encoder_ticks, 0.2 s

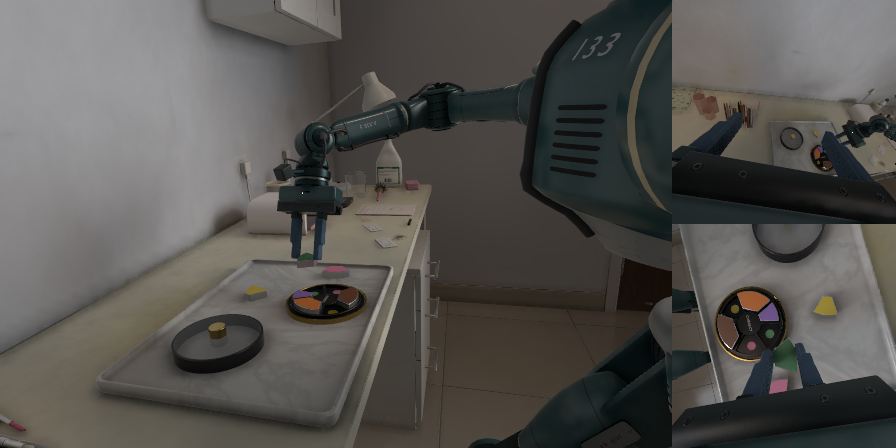R joints 90 49 -98 94 -75 66 -46, 497 -177 78, 2 37 -93, 100 -6 0, 31. L joints 11 105 36 137 97 -59 -131, 381 234 423, 83 -29 -47, -29 -95 8, 110. Torso joints 306. Base. Camera 243 510 332, 26 -93 -27, -96 -26 -6
3066,2604,930,3116,1191,2796,1524,31,2177,3244,2459,3602,3154,1372,555,110,306,0,0,2048

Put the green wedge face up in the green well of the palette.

3085,2612,901,3178,1140,2743,1698,22,2177,3243,2458,3603,3152,1372,555,110,307,0,0,2048
